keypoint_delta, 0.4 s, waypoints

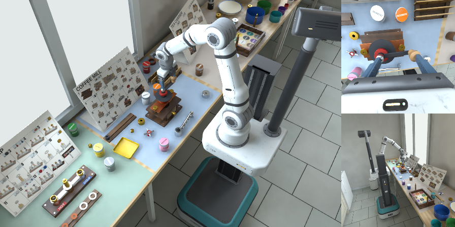R -12 1187 1167, 7 99 10, 58 -12 81, 91. Base. Camera 1410, 0 78 62, 100 0 0

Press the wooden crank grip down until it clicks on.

R515462511482489475488514483 B500500500
